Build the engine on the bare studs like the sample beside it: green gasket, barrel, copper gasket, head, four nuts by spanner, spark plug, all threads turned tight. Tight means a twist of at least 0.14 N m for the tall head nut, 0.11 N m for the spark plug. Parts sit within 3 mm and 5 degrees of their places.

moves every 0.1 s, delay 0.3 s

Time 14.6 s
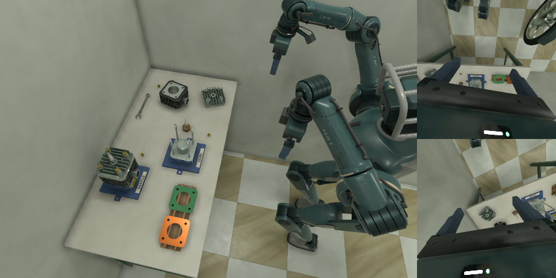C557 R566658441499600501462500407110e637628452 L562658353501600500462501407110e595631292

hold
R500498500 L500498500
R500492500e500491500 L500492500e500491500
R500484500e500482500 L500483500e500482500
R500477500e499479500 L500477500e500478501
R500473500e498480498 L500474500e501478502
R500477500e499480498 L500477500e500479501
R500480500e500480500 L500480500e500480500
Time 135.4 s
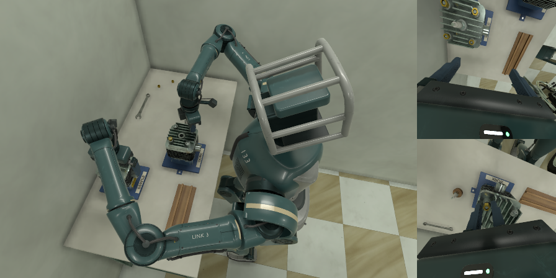C557 R486705397500600499543499410021e516650467 L431685341500600500598500479110e467649277

R500500500500504500500
R500500500500524500496e501494498
R500500500500546500500
R500500500501555500500
R500500500501556500500e502491499
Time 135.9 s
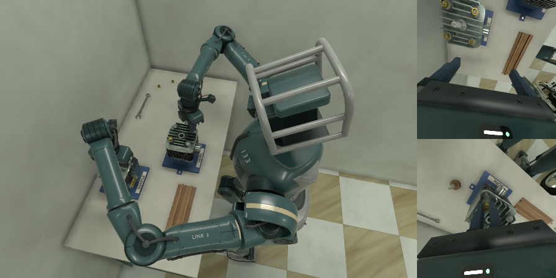C557 R486705397500600499553499415012e515651467 L432685341500600500598500479110e467649277

R500500500500556500500
R500500500500556500500
R500500500501556500500e502490498
R500500500501556500500
R500500500501557500500
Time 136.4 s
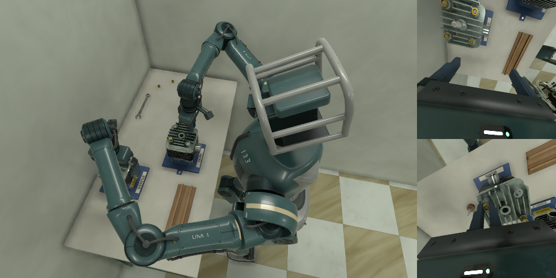C557 R486706397500600499454499411012e517647467 L432685341500600500598500479110e467649277

R500500500501557500500e502490497
R500500500501556500500
R500500500501556501500e503489497
R500500500500556501500
R500500500500556500500e503489496
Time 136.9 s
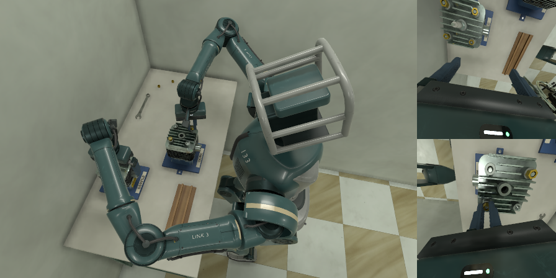C557 R486706397501600500400501499012e518642465 L432685341500600500598500479110e467649277

R500500500500556500500
R500500500501556500500
R500500500501557500500e503488494
R500500500501557500500
R500500500501556500500
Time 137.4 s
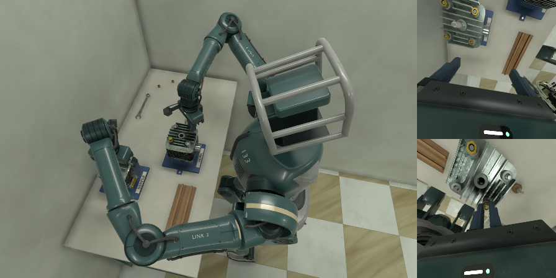C557 R486706397500600500452501588012e519636464 L432685341500600500598500479110e467649277

R500500500500556500500e504486493
R500500499500556500500
R500500499501557500500
R500500499501557500500
R500500499500552500500
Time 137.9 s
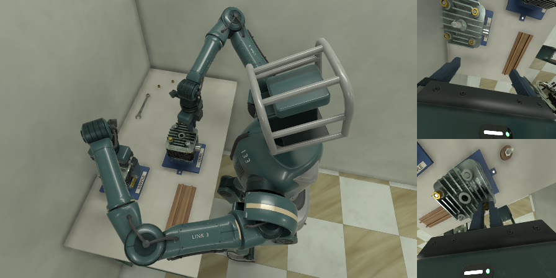C557 R486706397501600499554500584012e521630461 L432685341500600500598500479110e467649277

R500500499500532500500e503490493
R500500499500511500500
R500500499500502500500
hold
R500500499500499500513
